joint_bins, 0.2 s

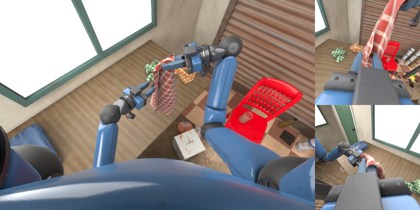R joints 1 27 117 85 -108 -43, 474 -13 1355, -10 95 -31, 99 12 7, 6. L joints -8 -17 139 36 -54 -31, 467 51 1225, 76 -60 -24, -62 -79 0, 32. Torso joints 835. Base. Camera 95 3 1743, 47 2 -88, 4 -100 0

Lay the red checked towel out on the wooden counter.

128 128 128 128 128 128 16 123 135 120 124 132 131 86 128 128 128 128
